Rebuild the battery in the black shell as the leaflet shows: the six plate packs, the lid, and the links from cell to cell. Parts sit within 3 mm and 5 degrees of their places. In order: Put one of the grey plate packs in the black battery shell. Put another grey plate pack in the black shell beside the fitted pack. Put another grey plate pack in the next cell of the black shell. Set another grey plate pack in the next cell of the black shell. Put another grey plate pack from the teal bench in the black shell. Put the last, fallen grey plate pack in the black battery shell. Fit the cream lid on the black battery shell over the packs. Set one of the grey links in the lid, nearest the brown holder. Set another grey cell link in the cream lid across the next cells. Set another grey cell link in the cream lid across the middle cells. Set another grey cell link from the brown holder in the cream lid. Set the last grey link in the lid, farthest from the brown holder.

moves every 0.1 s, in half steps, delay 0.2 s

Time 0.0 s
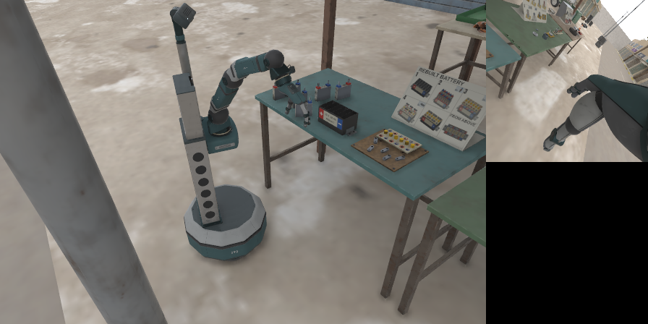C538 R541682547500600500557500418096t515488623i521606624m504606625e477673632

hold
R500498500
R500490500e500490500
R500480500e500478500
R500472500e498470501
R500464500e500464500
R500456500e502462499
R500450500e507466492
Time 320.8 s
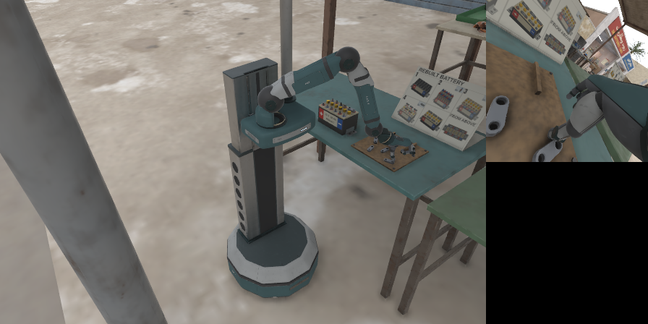C538 R670764575525597498596474491049t515503624i515591625m506544574e593640578

R482500476500504500500
R483500480500504500500
hold
R496500498
hold
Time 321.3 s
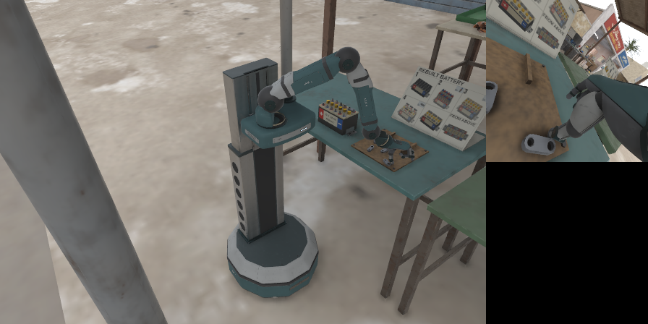C538 R666764569526596497596474487049t515503624i515591625m506544574e592639575

hold
R499488498t500502499i499497496
R496474501498498504500t501508493i500488483
R482460506493492510500t501512484i501489483
R467456512489486518500t500509484i501491488
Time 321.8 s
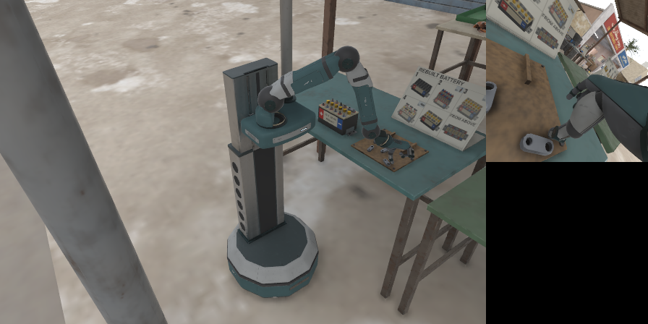C538 R666761569525597496596475488041t516507623i515583619m506544574e590636575

R456472515485480523500t500508489i501491496
R453498514483478525500t500505498i500500499
R458526513485478523500t501506498i501495499m500500499
R465544510488482521500t501503499i501496500m500499500
R479542508494488512500t500502499m500500501
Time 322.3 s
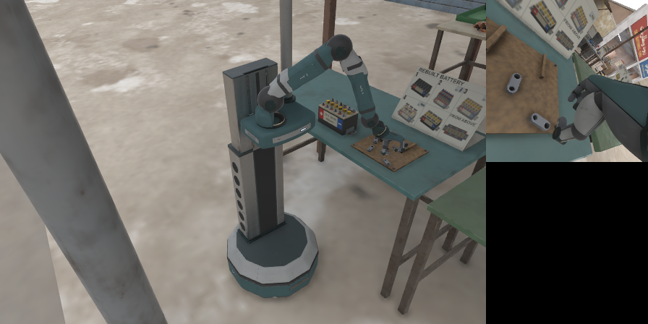C538 R655757572509599487599491506024t516520607i516574607m506544574e584627577

R492530503498496504500t500501500m500500501
R498518501t500503500
R500508500t500504499i500495499m500500498
Rt500501500i499500500m500500499
hold
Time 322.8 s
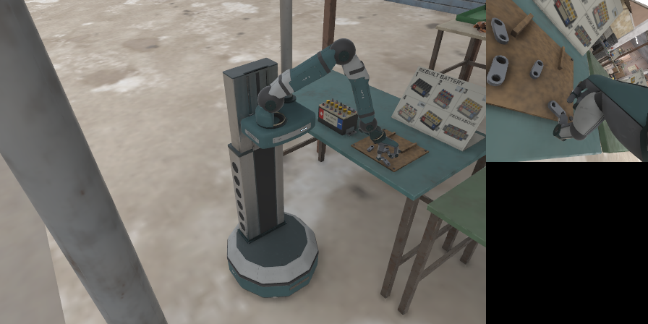C538 R651765573503598483599500513016t517525606i517568607m506544574e588632578

Rm500500501
hold
R500502500
R500508500
R500514500500498500500
R500520500
R502522499
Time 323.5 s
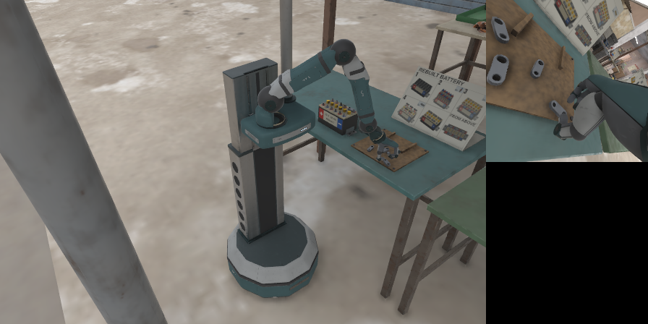C538 R651767573503598483599500513016t517525606i517569607m506543574e589633578

R502520499500500500500
R500516500
hold
R500502500
R500502500
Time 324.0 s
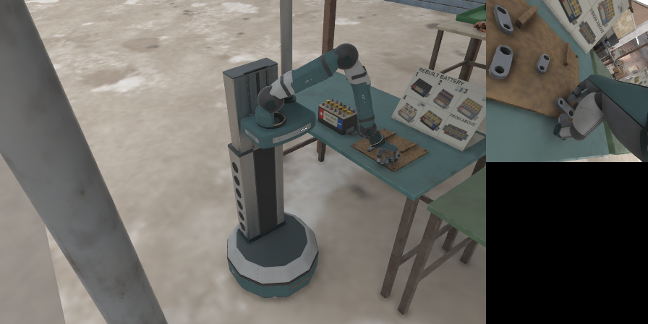C538 R651772573502598482599500514016t517525606i517569607m506543574e591637578

hold
Rt501505500i501496501
hold
Ri501496501
Rt500502500i500495500
Rt500502500i500495500
Rt500502500i500495500
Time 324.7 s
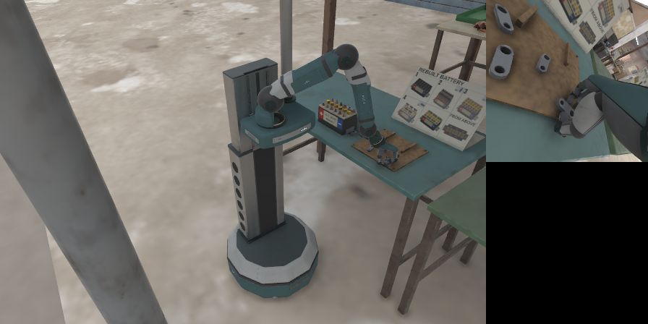C538 R652772573503598482599500514010t517529606i518565607m506543574e591637578

Rt500501500i500500501
Rt500500499i500499500m500500499
Rt500502498i500498499m500500497
R499502498506506501500
R499502498511516502500t501503499i501496499m500500497
R499502498518526501500m500500497
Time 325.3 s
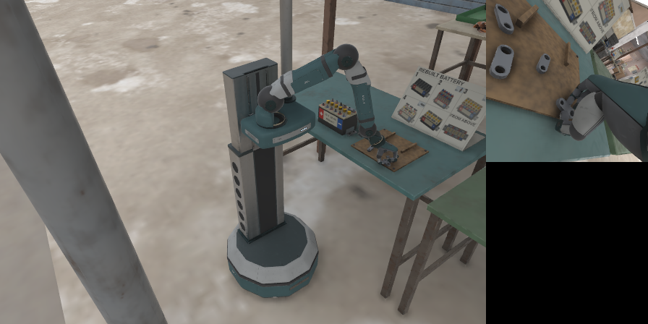C538 R651772573502599484599500512006t517531606i518561607m506544572e591637578

R499502498524534500500m500500497
R499502498526536498500t500502499m500500497
R499502498525536497500m500500497
R499502498524534495500
R498498497521530495500m500501498
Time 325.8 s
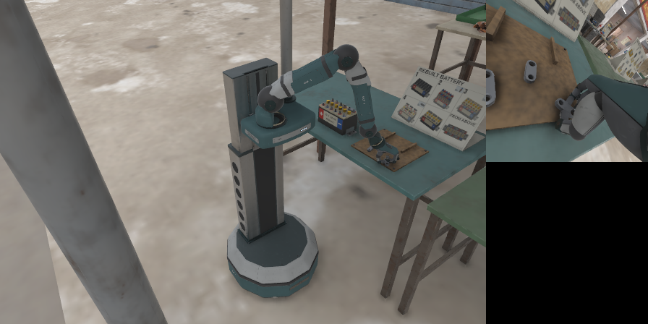C538 R651772574501600505598500482006t518532606i518561608m506544567e591637576

R499484498513518498500
R498468504t499501499
R488448524500496500500t499500500i500497499
R479432545499490498500m500500501
R470424561497484500500m500499502
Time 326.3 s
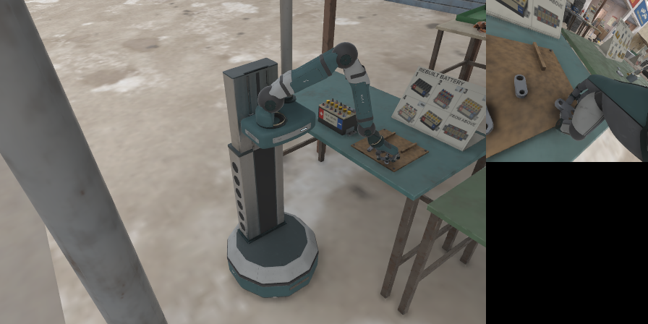C538 R650767575505599515595500468006t518532606i518561608m506545565e589635576

R464422573497480502500t500501499
R461424583497478502500m500500501
R459430589498476501500t500503499i501495498
R455444597498474501500m500501499
R454456603498472501500m500500498
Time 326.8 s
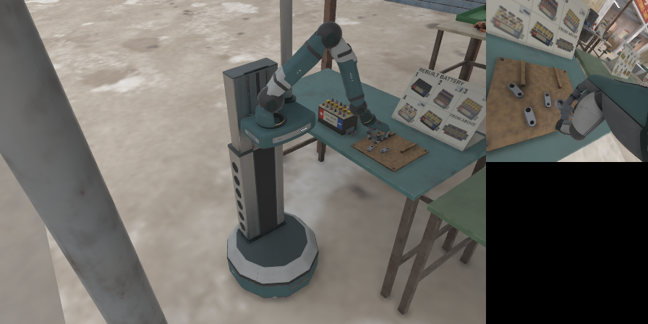C538 R641747593503599513599499485006t517531606i518561608m506544567e575617585

R450470608497468502500m500500498
R448484612496466501500
R447494613497466500500
R447498613497466500500
R445498615498466501500
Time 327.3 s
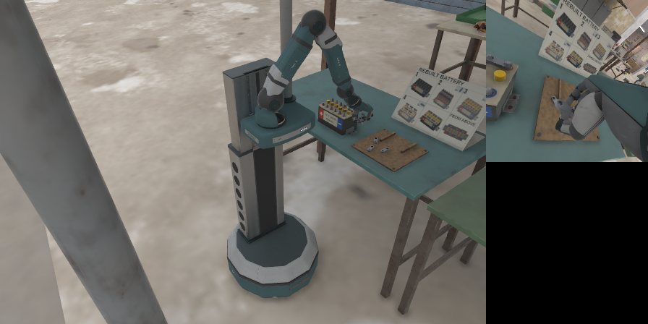C538 R628738620499600510599499514006t517531607i518561608m506544565e562608596

R445496615498466501500
R447496611497466500500
R453496601499470498500
R463502579500478500500
R473510554500486500500
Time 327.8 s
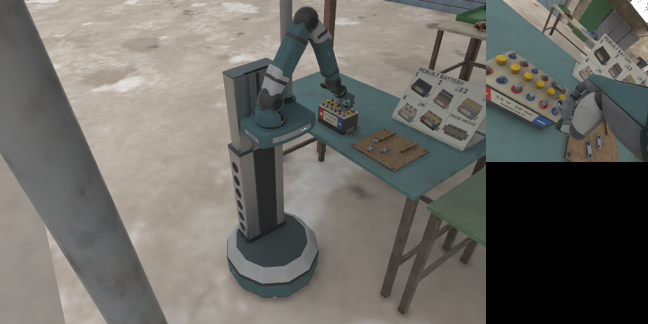C538 R615737649497600506590500544006t517531607i518561608m506544565e557607607

R482516530500492500500
R492516513
R496512505
R498508501
hold
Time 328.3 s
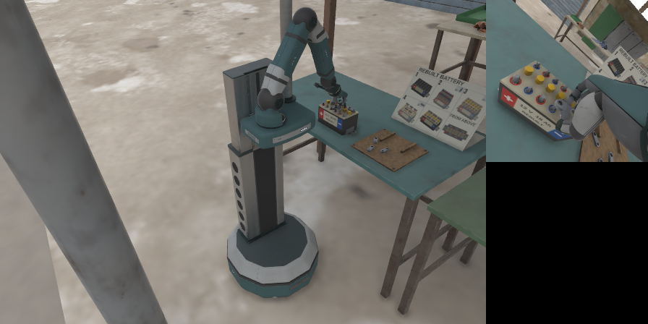C538 R610740658497600505585500552006t517531607i518561608m506544565e556609613

hold
hold
R501502502
R504508502
R503510500
R502512499
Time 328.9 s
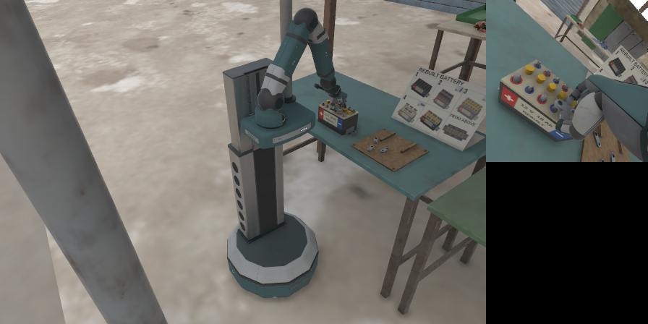C538 R610742658497600505585500552006t517531607i518561608m506544565e557610614

R499512498
R500512500
R500512500
R500512500
R500508500
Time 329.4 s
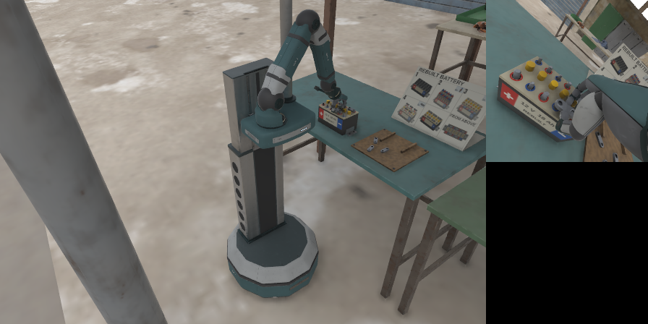C538 R611745658497600505585500552006t518531607i518561608m506544565e560613616

R500506500
hold
hold
hold
Rt500501499i500497498
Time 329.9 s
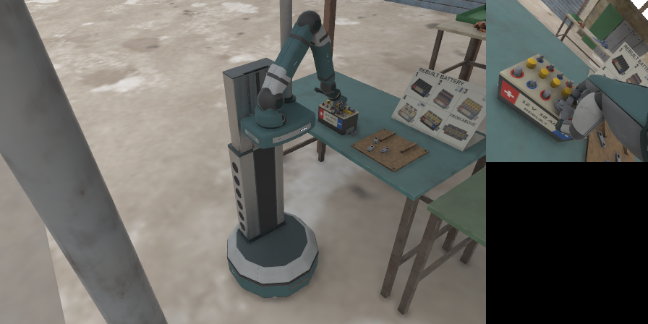C538 R611747658497600505585500552006t518531607i518561608m506544565e561614616

Rt500499500i500499500
Rt500498500i500502500
R500500500500500500500t500496500i500505500
Rt499494500i499509499m500500502
Ri498509499m500499505
Rt500498500i499505500m500499507
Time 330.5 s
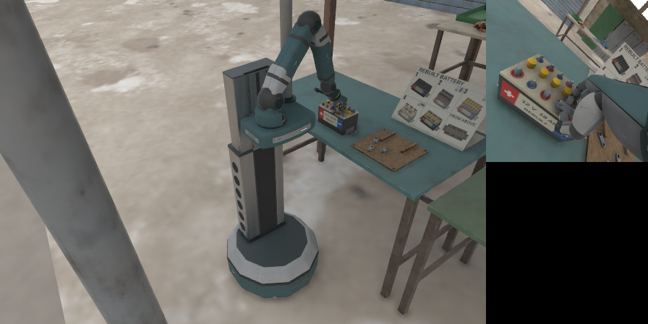C538 R611747658497600505585500552011t518528607i518564608m506544565e561614617

Rt500500499m500500506
Rm500500505
Ri500499500
Rm500500502
Ri500499500m500501502
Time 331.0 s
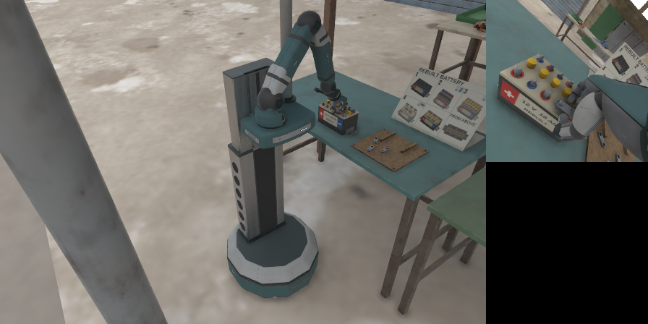C538 R611747658497600505585500552017t517524606i517571608m506543574e561614617

R499500498i500499500m500501501
R499490498t499490503i498513504
R500476497t499486512i497525517
R515462487500504497500t499483516i498525516m500500499
R535452467502510496500t502488513i501512509
R554446448502516493500t500493506i502498502
R569444435503518490500i500494500
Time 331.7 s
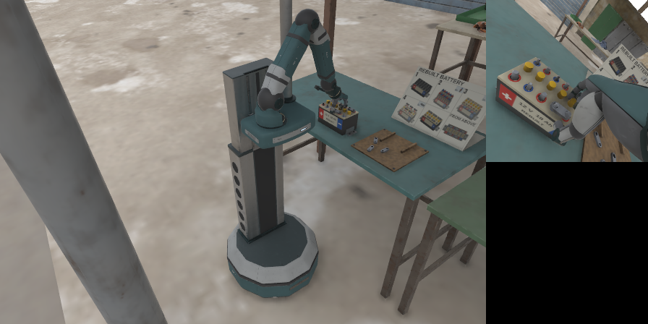C538 R613741656498600506586499551047t516508621i514597625m506544575e558610611

R579450425502520489500i500495500
R584460419502522489500t499499500
R587478416502522489500t499499500i500499500
R589496415501520487500
R586518415499518488500
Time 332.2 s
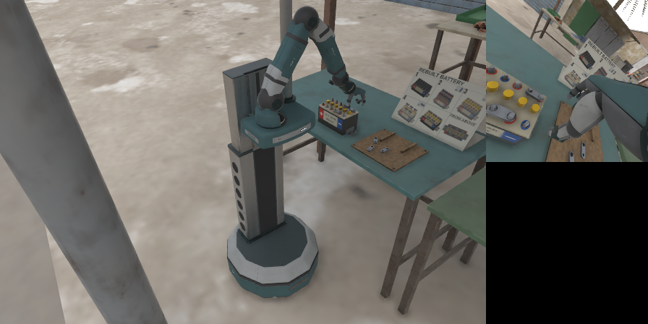C538 R633728638508599508594489533048t516504624i515590626m506544575e558606601

R584542419499518488500
R578562423499516488500
R571576428499514488500
R564580436499512488500
R556582442499510491500
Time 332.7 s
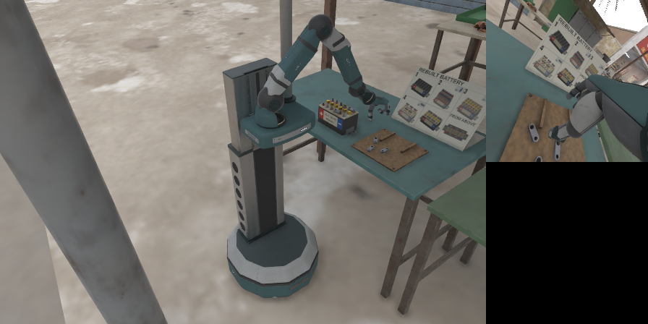C538 R656737617519598506596480518049t515503624i515590626m506544575e576619596

R541572455499508491500
R522554476
R509536489
R501520494
hold
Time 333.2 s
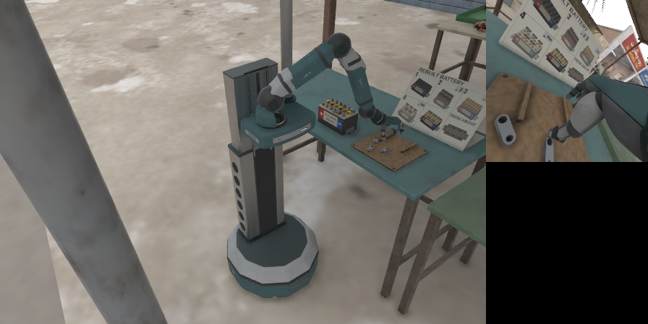C538 R667754607525597503596474511049t515503624i515590626m506544575e588632593

hold
hold
R500510500
R502522499
R502528499
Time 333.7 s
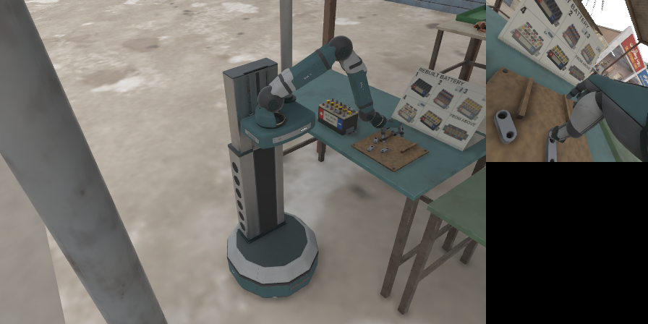C538 R667757606526597503596474511049t515503624i515590626m506544575e589634593

R500528497
R504522492500502500500
R509512486
R514506482500504500500
R518502477500506500500
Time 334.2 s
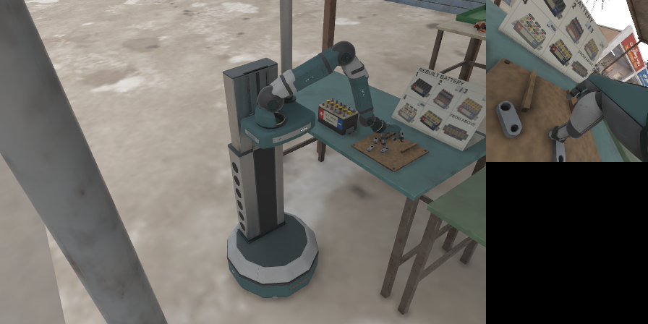C538 R669764605526597503596474510049t515503624i515590626m506544575e592639593

R517500473500506500500
R513500473500506500500
R509500471500506500500
R506498468500506500500
R501498467499506498500
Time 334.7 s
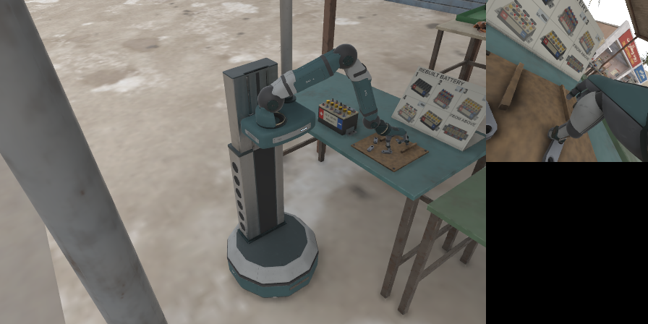C538 R673764597526597502597474505049t515503624i515590626m506544575e594642589

R496500468499506498500
R492500469500506500500
R488500469500506500500
R483500473
R480500475500504500500
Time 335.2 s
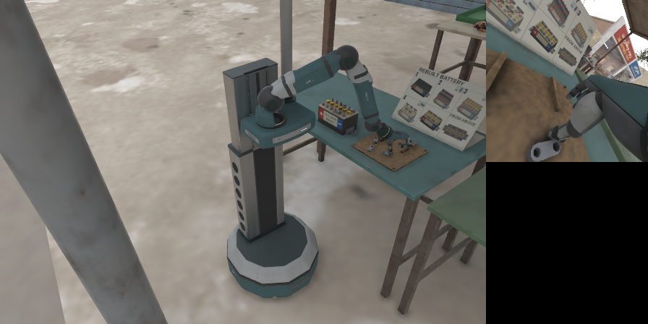C538 R672764590526597501597474500049t515503624i515590626m506544575e594641586

R480498480500504500500
R484498485
R491500491
hold
hold
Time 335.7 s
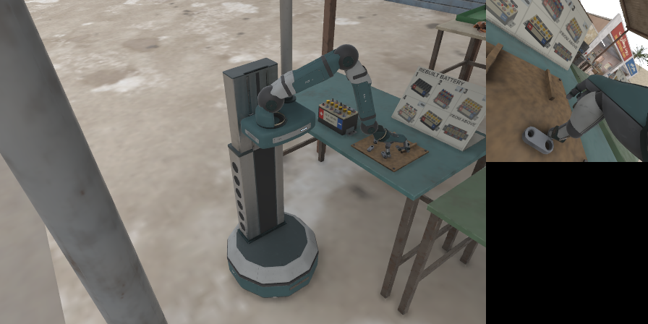C538 R667764584526596499596474497048t515503624i515590626m506544575e593639583

hold
R497488500t500501499i500498497
R494474502500500503500t501508493i500489483
R482460506501500512500t501512484i501489483
R467454509501500519500t500510484i501491487
R459470512502500523500t500508489i501491496
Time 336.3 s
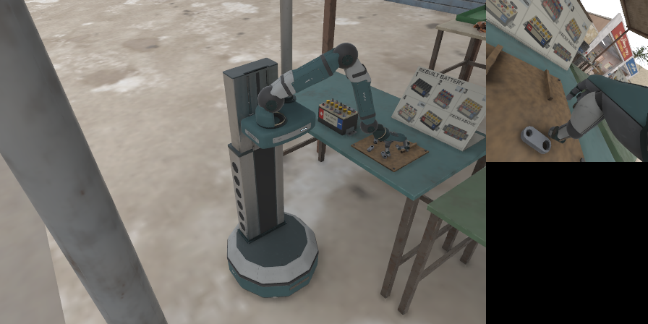C538 R667762584525597499597475497042t516507623i515584620m506544575e591637583

R455498513503500525500t500505498i500501500
R459528512502500523500t500506498i501495499m500500498
R467546512501498519500t500503499i500496500m500499500
R480542507501498512500t500502499
R492528503t500501500i500498500m500500501
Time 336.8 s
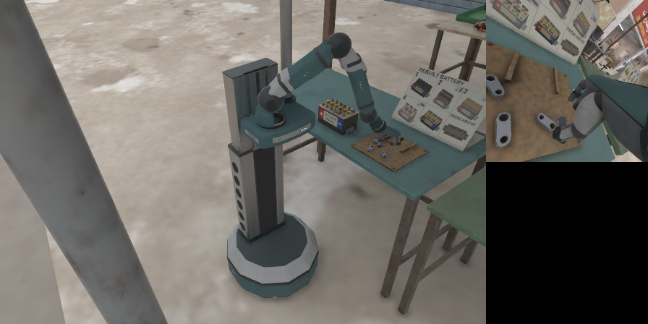C538 R655758588506600501600494497023t516521607i516574608m506544574e585628584

R498516501501500502500t501502500
R500508500t501504499i501495498m500500498
R500502500500500500500t500501500i500499500m500500499
Ri500501500m500500501
Rm500500501
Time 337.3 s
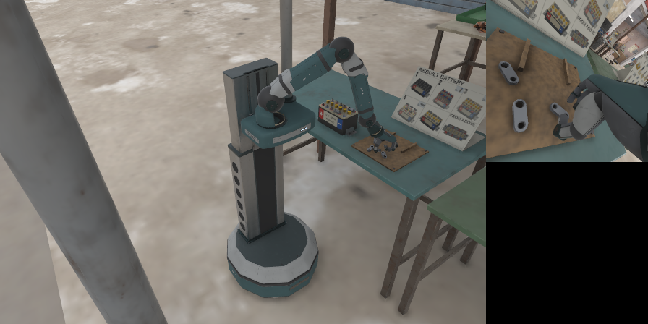C538 R652766589500600502600500498016t517525606i517568607m506543574e588632585

hold
R500502500
R502508499
R500514497500502500500
R500520497
R500524500502502499500
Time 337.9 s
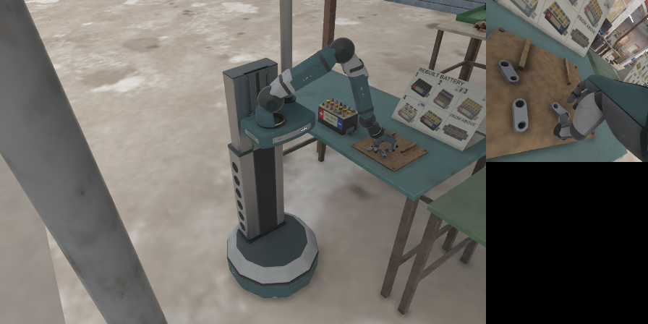C538 R653767589500600502600500498016t517525606i517569607m506543574e589633585

R500522500
R500516500
hold
R500502500
hold
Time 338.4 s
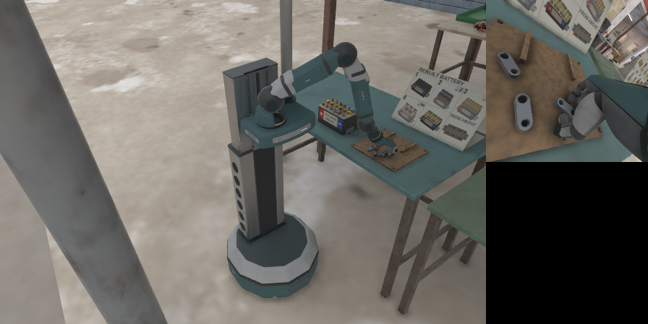C538 R653772588501600503600500496016t517524606i517569607m506543574e592637584

hold
Rt501505500i500496501
hold
Ri501496500
Ri500495500
Rt500502500i500495500
Rt500497500i501496500
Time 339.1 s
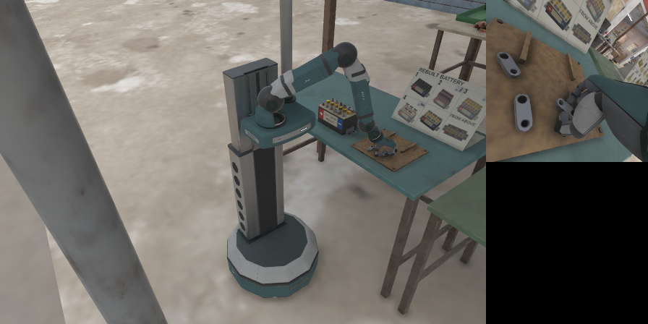C538 R653772588501600503600499496010t517529606i518565607m506543574e592638585

Rt500498500i500500501
Rt500501499i500499499m500500499
Rt500504499i500497499m500500497
hold
R499500498503504500500t500503499m500500497
R499500498507510500500i500497499m500500497
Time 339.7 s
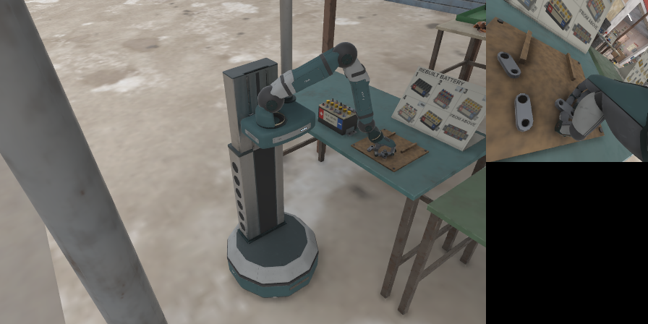C538 R653772588501600503600499496007t517530606i518561607m506543572e592638585

R499500498512516499500m500500497
R500498500514518499500m500500497
R500486503510514500500
R498466507i501496498m500500497
R491446521500496500500
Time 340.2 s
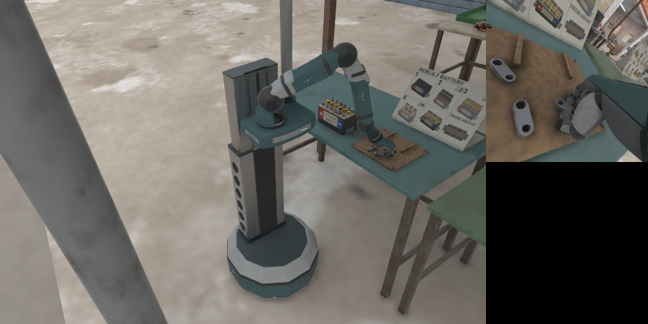C538 R653772589502599511599500484006t517531606i518561608m506543568e591637584

R483432545500490500500
R476426562500486500500m500501499
R473424574500482500500
R470428581498480501500
R468434588498478501500
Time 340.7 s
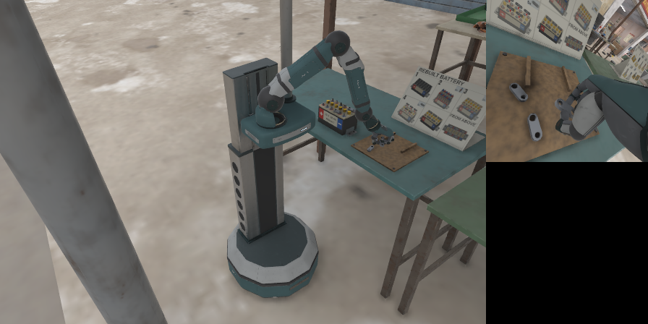C538 R649755599501599512600500491006t517531606i518561608m506544565e580622590

R465442595500478500500
R464452600500476500500
R461468606500474503500
R460484611501474502500
R461494613500474500500
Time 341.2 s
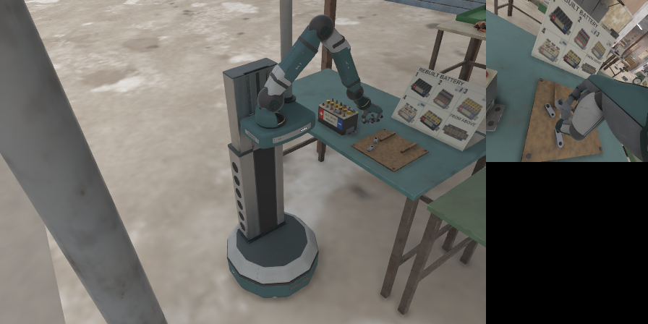C538 R640739623499599511599499513006t518531606i518561608m506544565e567612599

R459496614500472500500
R458496612500474500500
R457496613500474500500
R459496609500474500500
R463498602500478500500
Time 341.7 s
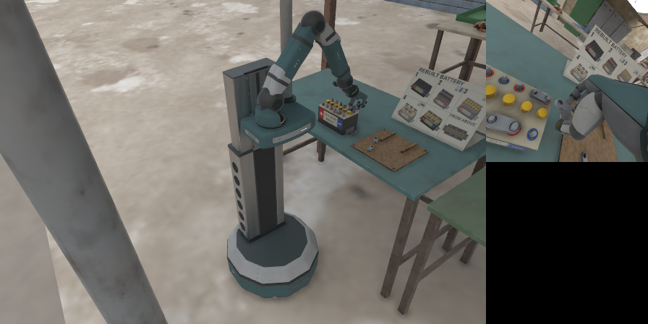C538 R629737652496600509593500537006t518531606i518561608m506544565e562612611

R469502582500482500500
R475508558500488500500
R485514533502494499500
R492516516
R496512505
